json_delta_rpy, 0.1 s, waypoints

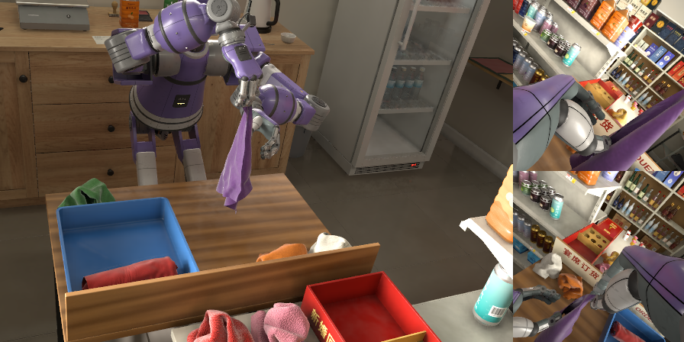R 599 -14 393, -2 9 -100, 98 20 0, 0, tips 13 41 125, 20 52 126, 4 50 126, -13 47 121. L 598 36 257, 72 -62 -31, -65 -76 0, 26, tips 15 -26 124, 21 -67 126, 4 -67 125, -13 -68 122. Base. Camera 1686 -533 927, -75 40 -52, 38 91 16

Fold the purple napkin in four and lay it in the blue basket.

{"right": {"rotation": {"roll": 0.4, "pitch": 0.0, "yaw": -0.2}, "thumb": {"thumb_x": 3.5, "thumb_y": 20.3, "thumb_z": -7.9}, "index": {"index_x": -0.3, "index_y": -13.7, "index_z": -5.7}, "middle": {"middle_x": 0.4, "middle_y": -5.6, "middle_z": -2.7}, "ring": {"ring_x": 0.0, "ring_y": 0.8, "ring_z": 0.2}}, "left": {"position": {"x": 9.5, "y": -3.1, "z": 0.0}, "rotation": {"roll": 0.0, "pitch": 0.0, "yaw": -0.2}, "grip": 0.28, "thumb": {"thumb_x": 0.2, "thumb_y": 0.2, "thumb_z": 0.2}}, "base": {"forward": 0.1, "left": -0.4, "turn_left": 0.0}}
